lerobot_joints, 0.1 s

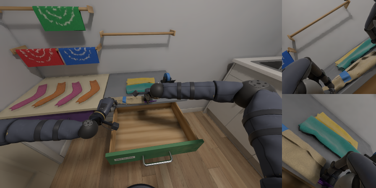R joints 96 27 -105 101 49 -63 81, 606 -45 815, 12 2 -99, 98 12 12, 7, tips 15 35 126, 24 57 126, 6 57 126, -10 40 66, -21 39 60. L joints 84 58 -111 132 -16 -65 106, 541 155 837, 65 -16 -74, -74 10 -67, 0, tips 15 -43 124, 17 -54 126, 6 -43 69, -10 -41 61, -21 -40 55. Torso joints 534. Base. Head 0 39. Camera 136 0 1257, 78 0 -63, 0 -100 0
{"right_j1.pos": 96.4, "right_j2.pos": 27.2, "right_j3.pos": -105.0, "right_j4.pos": 100.7, "right_j5.pos": 48.8, "right_j6.pos": -63.5, "right_j7.pos": 81.1, "right_grip.pos": 8, "right_thumb_x.pos": 14.7, "right_thumb_y.pos": 34.6, "right_thumb_z.pos": 125.5, "right_index_x.pos": 24.4, "right_index_y.pos": 57.2, "right_index_z.pos": 126.4, "right_middle_x.pos": 6.3, "right_middle_y.pos": 56.9, "right_middle_z.pos": 126.3, "right_ring_x.pos": -10.0, "right_ring_y.pos": 40.2, "right_ring_z.pos": 65.8, "right_little_x.pos": -21.5, "right_little_y.pos": 39.2, "right_little_z.pos": 59.6, "left_j1.pos": 84.0, "left_j2.pos": 57.9, "left_j3.pos": -110.8, "left_j4.pos": 132.2, "left_j5.pos": -15.6, "left_j6.pos": -65.0, "left_j7.pos": 106.1, "left_grip.pos": 0, "left_thumb_x.pos": 15.0, "left_thumb_y.pos": -42.6, "left_thumb_z.pos": 123.5, "left_index_x.pos": 16.8, "left_index_y.pos": -54.2, "left_index_z.pos": 125.6, "left_middle_x.pos": 6.3, "left_middle_y.pos": -43.4, "left_middle_z.pos": 68.6, "left_ring_x.pos": -9.6, "left_ring_y.pos": -41.2, "left_ring_z.pos": 60.8, "left_little_x.pos": -21.5, "left_little_y.pos": -40.0, "left_little_z.pos": 55.2, "t1.pos": 533.8, "forward.pos": 0.0, "left.pos": 0.0, "turn_left.pos": 0.0, "pan.pos": 0.0, "tilt.pos": 39.0}

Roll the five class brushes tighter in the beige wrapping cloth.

{"right_j1.pos": 96.4, "right_j2.pos": 27.2, "right_j3.pos": -105.0, "right_j4.pos": 100.7, "right_j5.pos": 48.8, "right_j6.pos": -63.5, "right_j7.pos": 81.1, "right_grip.pos": 0, "right_thumb_x.pos": 15.7, "right_thumb_y.pos": 44.1, "right_thumb_z.pos": 121.9, "right_index_x.pos": 23.3, "right_index_y.pos": 53.8, "right_index_z.pos": 124.2, "right_middle_x.pos": 6.3, "right_middle_y.pos": 54.0, "right_middle_z.pos": 124.2, "right_ring_x.pos": -10.0, "right_ring_y.pos": 40.2, "right_ring_z.pos": 64.4, "right_little_x.pos": -21.4, "right_little_y.pos": 39.3, "right_little_z.pos": 58.2, "left_j1.pos": 84.1, "left_j2.pos": 57.9, "left_j3.pos": -110.8, "left_j4.pos": 132.2, "left_j5.pos": -15.6, "left_j6.pos": -65.0, "left_j7.pos": 106.1, "left_grip.pos": 0, "left_thumb_x.pos": 15.1, "left_thumb_y.pos": -45.8, "left_thumb_z.pos": 122.1, "left_index_x.pos": 16.6, "left_index_y.pos": -51.4, "left_index_z.pos": 124.8, "left_middle_x.pos": 6.2, "left_middle_y.pos": -43.3, "left_middle_z.pos": 69.2, "left_ring_x.pos": -9.7, "left_ring_y.pos": -41.1, "left_ring_z.pos": 61.3, "left_little_x.pos": -21.2, "left_little_y.pos": -40.0, "left_little_z.pos": 55.9, "t1.pos": 533.8, "forward.pos": -0.1, "left.pos": 0.0, "turn_left.pos": 0.0, "pan.pos": -0.1, "tilt.pos": 39.0}
